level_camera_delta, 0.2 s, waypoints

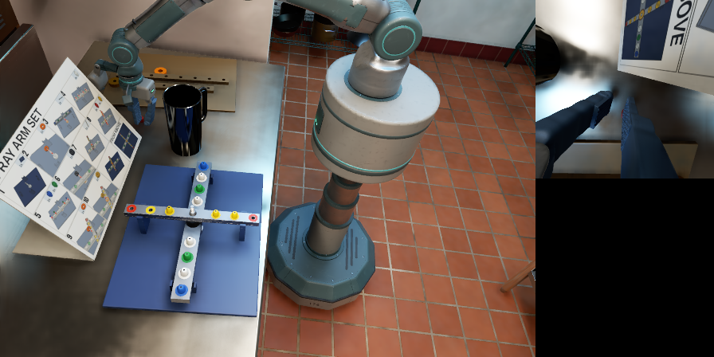R -315 851 926, 0 100 0, -97 0 25, 20. Base. Camera 1777, 7 76 64, 100 -10 0

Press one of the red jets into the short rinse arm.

R502500509
